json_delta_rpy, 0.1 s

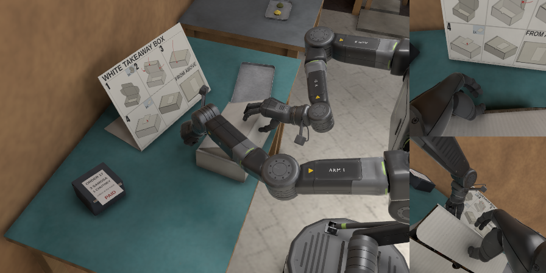R 481 -1 152, 57 -11 -81, 81 -4 58, 49, tips 15 15 124, 23 79 125, 7 78 125, -10 40 61, -22 40 55. L 661 24 62, -21 -55 -81, -93 -15 34, 21, tips 16 -29 124, 24 -65 125, 6 -65 125, -10 -40 66, -21 -39 60. Base. Camera 299 930 1065, 25 -65 -72, -94 -35 -1

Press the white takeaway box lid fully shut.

{"right": {"position": {"x": -1.3, "y": 0.2, "z": -2.9}, "rotation": {"roll": 0.1, "pitch": -2.3, "yaw": 0.1}, "grip": 0.43, "thumb": {"thumb_x": 0.4, "thumb_y": 4.5, "thumb_z": 0.0}, "index": {"index_x": 0.0, "index_y": -1.1, "index_z": 0.0}, "ring": {"ring_x": 0.0, "ring_y": -0.1, "ring_z": -1.3}, "little": {"little_x": 0.5, "little_y": 0.3, "little_z": -0.9}}, "left": {"grip": 0.28, "thumb": {"thumb_x": -1.1, "thumb_y": 0.5, "thumb_z": 0.2}}}
